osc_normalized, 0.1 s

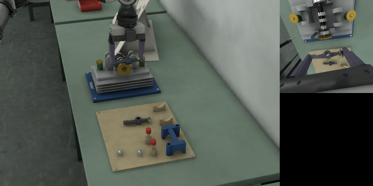R 753 72 1006, -10 -8 -99, 96 -26 -7, 90. Base. Camera 82 -1001 1695, 47 69 -55, 83 -56 -1

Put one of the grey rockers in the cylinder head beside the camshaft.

[0.061, 0.063, 0.060, -0.144, 0.039, -0.022, -0.46, 0.000, 0.000, 0.000]
